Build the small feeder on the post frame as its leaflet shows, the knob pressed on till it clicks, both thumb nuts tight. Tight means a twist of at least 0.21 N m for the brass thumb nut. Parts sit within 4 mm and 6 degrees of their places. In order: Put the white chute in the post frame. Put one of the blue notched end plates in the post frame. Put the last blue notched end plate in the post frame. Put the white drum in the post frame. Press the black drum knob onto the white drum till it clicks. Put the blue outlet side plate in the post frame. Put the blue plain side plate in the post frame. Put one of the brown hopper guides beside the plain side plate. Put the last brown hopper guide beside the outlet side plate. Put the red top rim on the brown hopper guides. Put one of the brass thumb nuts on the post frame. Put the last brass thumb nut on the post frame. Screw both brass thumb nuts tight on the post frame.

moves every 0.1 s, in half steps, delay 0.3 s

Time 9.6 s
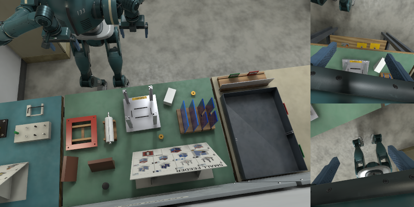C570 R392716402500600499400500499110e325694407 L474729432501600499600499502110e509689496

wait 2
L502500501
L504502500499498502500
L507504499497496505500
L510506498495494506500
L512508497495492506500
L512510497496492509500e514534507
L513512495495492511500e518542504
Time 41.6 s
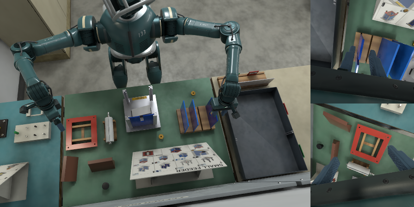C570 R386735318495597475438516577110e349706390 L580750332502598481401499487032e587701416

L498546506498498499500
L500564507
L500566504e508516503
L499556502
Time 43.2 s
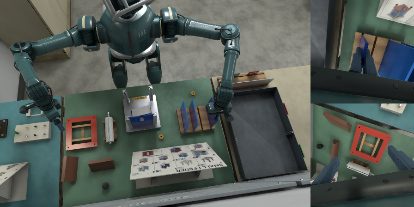C570 R386735318495597475438516577110e349706390 L580767332503598481401500486006e589706417

L500470500
L500436500500502500500
L496398500501510498500
L489382503503520499500
L474372507503528499500
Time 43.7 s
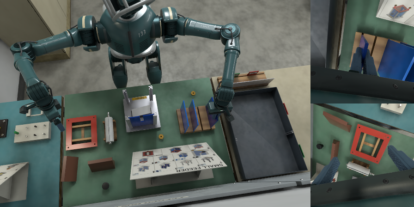C570 R386735317495597475438516577110e349706390 L580763332503598481401500486006e589706417

L459374512504532498500
L442384518504534498500
L425392521504536500500
L410406526504540500500
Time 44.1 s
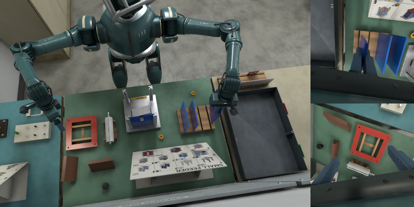C570 R386735318495597475438516577110e349706390 L576739334501598482400501501006e587699417

L398420530503544499500
L389436534503548499500e468460491
L383446535504550500500e464462489
L381458536503550502500e465470485
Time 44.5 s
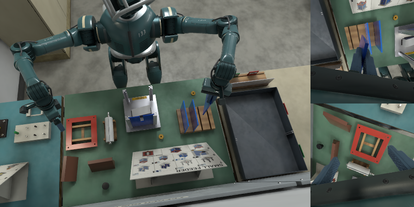C570 R386735318495597475438516577110e349706390 L560718338497599485404501528006e581690415

L375466537502552501500e464476482
L374476539501552503500e463478479
L371484539501552503500e460478477
L372492538501548503500e458482473
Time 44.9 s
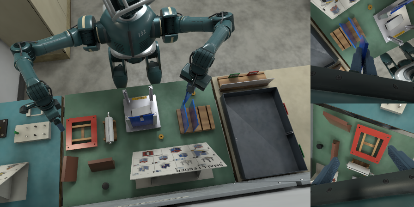C570 R386736318495597475438516577110e349706390 L535707346492599489420500560006e574683412

L372498538500544504500e453484470
L371504539500540504500e450484471
L373510540500538504500e444486472
L374518539500534504500e441488470
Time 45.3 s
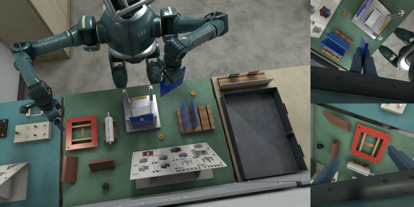C570 R386735318495597475438516577110e349705390 L509704353487599492447500585006e566678408

L379526535498532503500e438492468
L396532529498526503500e444496472
L421536524499520502500
L455540514501510503500
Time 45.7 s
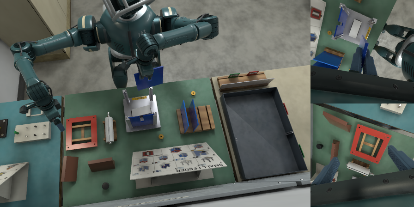C570 R386735318495597475438516577110e349706390 L482707361483598495471499596006e554675401

L485540505499504502500
L500524500
L503508499500500500500
L500500500
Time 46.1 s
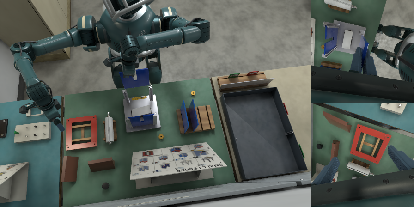C570 R386735318495597475438516577110e349706390 L467715366481598497484500599006e545675396

hold
hold
L502504501
L502508501
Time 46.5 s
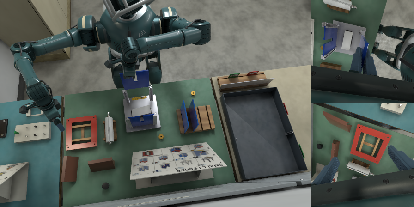C570 R386735318495597475438516577110e349706390 L468717366481598497484500599006e546677396

L502512501
L500510500
L500510500
L500510500
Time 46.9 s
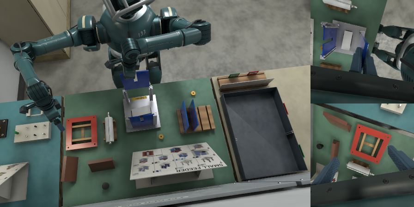C570 R386735318495597475438516577110e349706390 L468718366481598497484500599006e546677396

L500512500
L500510500
L500510500
L500510500
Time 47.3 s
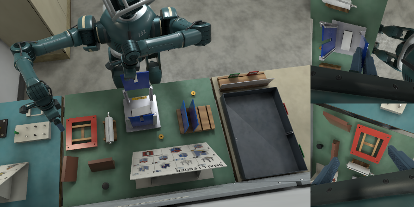C570 R386735318495597475438516577110e349706390 L468720366481598497484500599006e547678395

L500510500
L502508501
hold
hold
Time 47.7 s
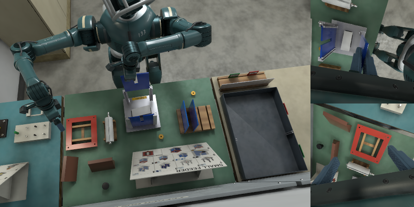C570 R386735318495597475438516577110e349706390 L468723365481598496484500599006e547678395

hold
L500524500
L499550502
L501568503e506516490
L501572503
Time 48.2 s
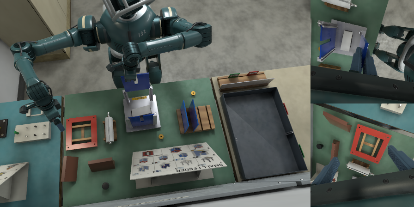C570 R386735318495597475438516577110e349706390 L468724365481598496484500599006e548679394

L501576503
L501576503
L501576503
L501576503
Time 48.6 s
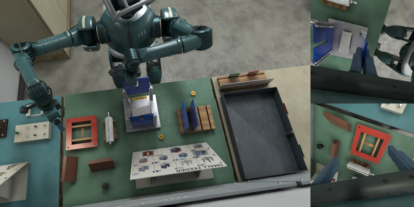C570 R386735318495597475438516577110e349706390 L468736365481598496483501599006e549682392

L501572503
L501566506e495520485
L501552506e495514490
L501534506e495510492
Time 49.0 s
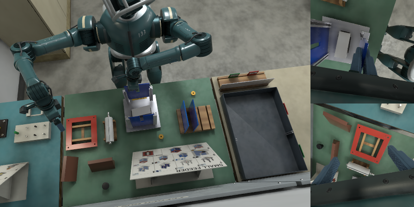C570 R386735318495597475438516577110e349706390 L468752365481598496483501599006e549688388

L501516506e498506496
L501506506e498502499
hold
hold
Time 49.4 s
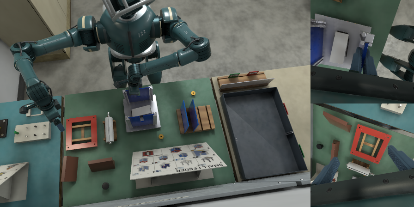C570 R386736317495597475438516577110e349706390 L468763365481598496483501599006e548691386

L502498501500500500500
hold
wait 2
L500498500
hold
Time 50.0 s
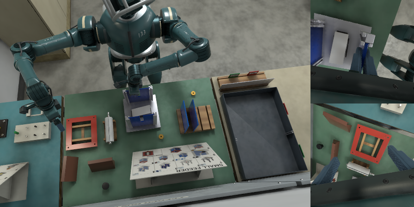C570 R386735318495597475438516577110e349706390 L468764365481598496483501599006e548692386

hold
hold
L500498500500500500518
L500500500
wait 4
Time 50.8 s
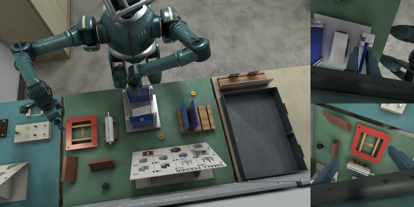C570 R386735318495597475438516577110e349706390 L468764365481598496483501599021e548692386

L501472503
L501442503
L502414501500498500500
L507404497501492498500
L521408492502484497500
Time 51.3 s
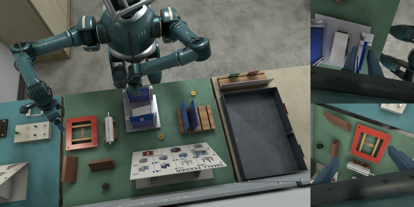C570 R386735317495597475438516577110e349706390 L468760365481598496483501599024e548691386

L544428487502474497500
L575446479500464496500e543474544
L601462471500456496500e556482550
L617476468502446494500
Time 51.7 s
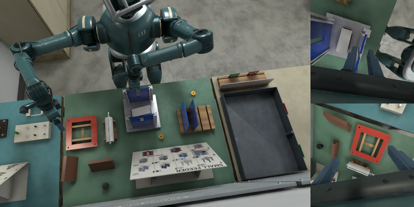C570 R386735318495597475438516577110e349706390 L471742365483598495475500597024e550685391

L626488466500436493500
L626498466497430493500
L627504464496428495500
L628508465495426497500e549508550
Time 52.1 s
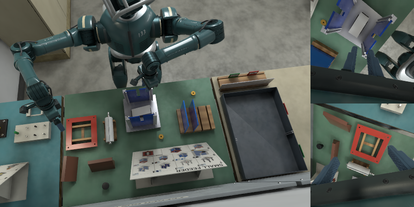C570 R386735318495597475438516577110e349706390 L492735359488599491444501583024e562681401

L627508464492428497500e543508548
L627508464492432497500e539514543
L627506464491436499500e536520537
L627504464491444499500e534522533
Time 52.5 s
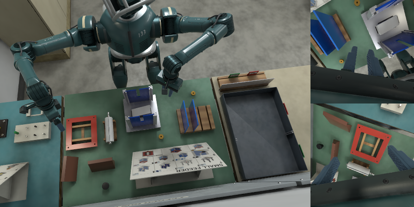C570 R386735318495597475438516577110e349706390 L519735352497599484410504544024e573683411

L621500465491454499500e529522525
L600498473493466500500e522518518
L575496479496476500500e515518510
L541496488498486499500e508512503
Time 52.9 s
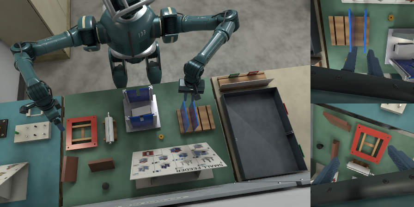C570 R386735318495597475438516577110e349706390 L545736345505598479400505501024e581687419

hold
hold
hold
hold
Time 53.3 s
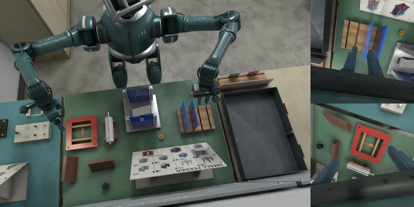C570 R386735318495597475438516577110e349706390 L558736342507597477401504486024e585691422

hold
B499498503
B497494509
B495489517
B493485524
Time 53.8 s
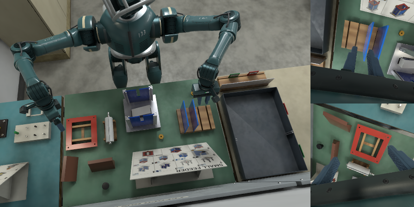C570 R386735318495597475438516577110e349706390 L558736342508597477401505486024e585691422

B492481531
B490476537
B489472542
B488470547
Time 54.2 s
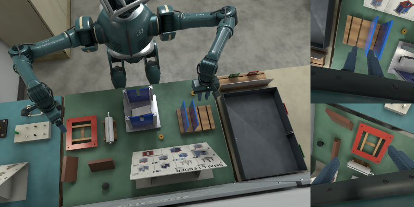C570 R389735315497597475434516573110e347706386 L559736348509597478402505481024e582691428

B487467552
B486465556
B485462559
B485461561
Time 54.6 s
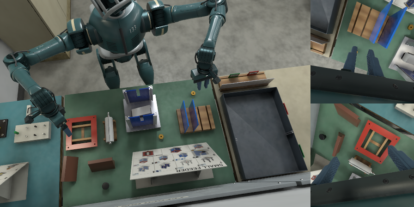C570 R395735309500597475425516564110e345706375 L559736364512597479405505468024e573691445

B484460562
B484459563
B484459563
B485460562
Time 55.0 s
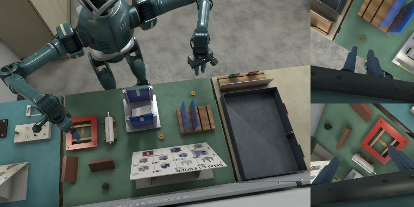C570 R404735303504597475415516550110e344706360 L557736385515597481412505453024e556691467

L500502500500500500500 B485462560
B485464558
L500500500 B486466554
B487468550
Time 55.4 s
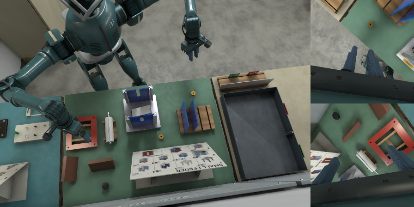C570 R414735298508597476407516534110e345706343 L550736407518597484422505437024e535691487

B489471545
B490474540
B491479533
B492483527
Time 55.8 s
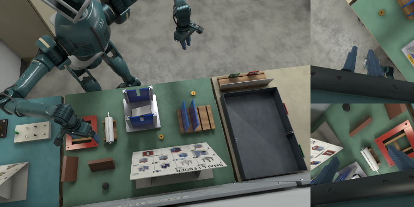C570 R424735296512597478403516519110e349706329 L541736424521597487433505426024e513691501

B494487521
B496491514
hold
hold
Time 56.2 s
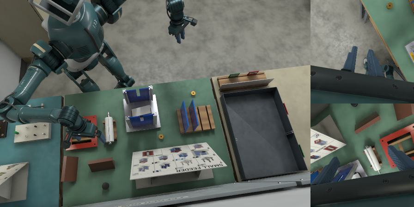C570 R430735295514597479402516510110e352706320 L535736433522597489440505420024e498691509

hold
hold
L500500500
hold
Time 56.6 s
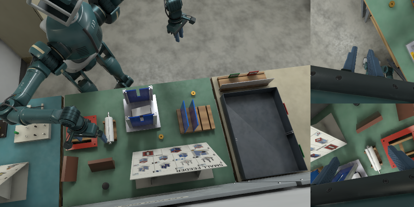C570 R431735295514597479402516509110e353706318 L533736435522597490441505419024e495691510

hold
R503524514505496503460
R504550528511494506500
R505580542519488510500
R507596552525482513500
R507606560534478515500
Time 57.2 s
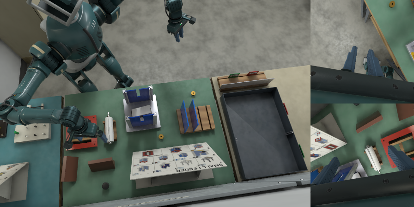C570 R431737296514597481402516508109e353706318 L534736435522597490441505419024e495691510

R507608564538476514500
R507606562537478513500e527530492
R506600558533482511500e527528494
R506582548524486507500e523526495
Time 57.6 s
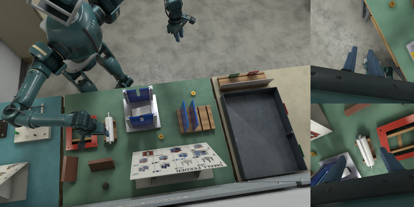C570 R433756306506600499400506498072e356712316 L534736435522597490441505419024e495691510

R505560534515490503500e516524497
R502530518508496500500e506512499
Re502504500
hold
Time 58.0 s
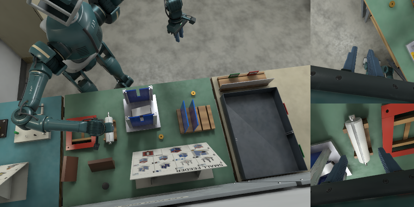C570 R434776318497597522401500485070e362718315 L534736435522597490441505419024e495691510

hold
R502524508500502500500
R504546518500506500500
R502564520
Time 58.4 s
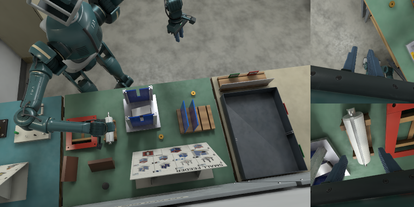C570 R434780320496597526401500483070e363720315 L534736435522597490441505419024e495691510

R500564518
R497556517
R499540513
R499520504
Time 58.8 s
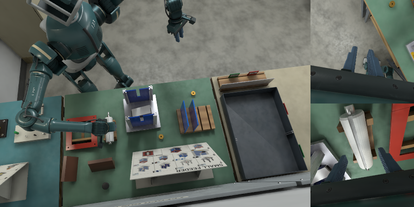C570 R435788323497597526401500486070e363722314 L534736435522597490441505419024e495691510

hold
R500500500
R500500500500500500460
R500500500500500500460
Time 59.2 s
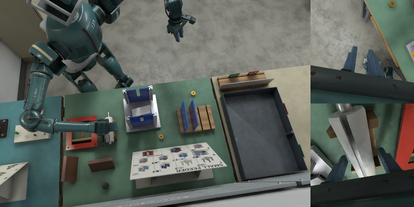C570 R434797325496597526401500486070e364726314 L534736435522597490441505419024e495691510

R500500500500500500460
R500500500500500500460
R500500500500500500460
R500500500500500500460
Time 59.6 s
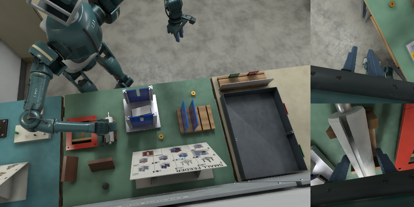C570 R434797325496597525401500486055e364726314 L534736435522597490441505419024e495691510

R500500500500500500490
R500500500500500500490
R500500500500500500490
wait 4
R500470500
R500436500e494474501
R504398501e495456503
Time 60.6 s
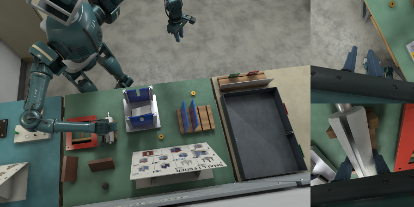C570 R434797325496597525401500486043e364726314 L534736435522597490441505419024e495691510

R507378505
R514368509
R522368518
R536378527500498502500
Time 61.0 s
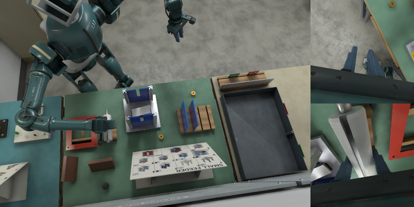C570 R435783325497597526401500486043e363721315 L534736435522597490441505419024e495691510

R553388538
R573402548e578450520
R585420556500498500500e592448530
R599442561
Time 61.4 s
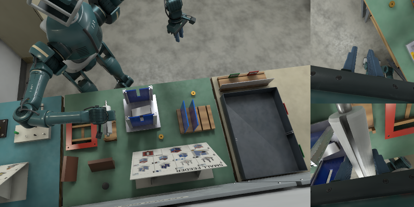C570 R440756330496597526401500486043e367712316 L533736435522597490441505419024e495691510

R605462562
R607484561
R599504555
R574526540
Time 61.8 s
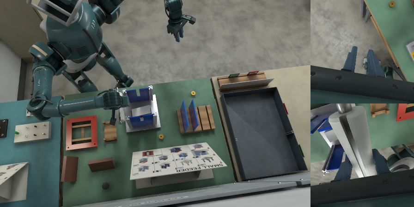C570 R459741341495596526401499484043e385702322 L534736435522597490441505419024e495691510

R546540523
R520552506
R506556501
R500538498e499510494
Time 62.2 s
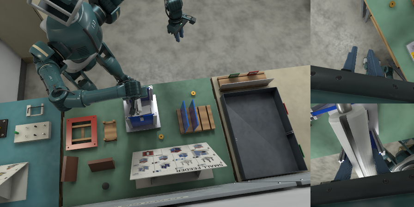C570 R477743352495596526401499484043e405702331 L534736435522597490441505419024e495691510

hold
hold
hold
R498498500
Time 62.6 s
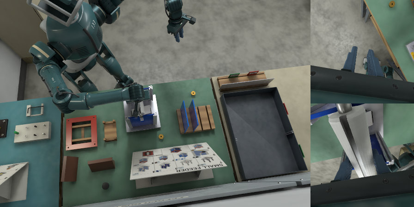C570 R479753352496596526401500485043e407706331 L534736435522597490441505419024e495691510

R498502502498498500500
R501506506
R501508506
R500508502500500498500
R500508500
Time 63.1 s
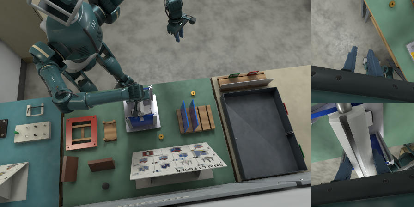C570 R478753352496597525401500484043e406706331 L534736435522597490441505419024e495691510

R500510500
R500510500
R500510500
R500510500
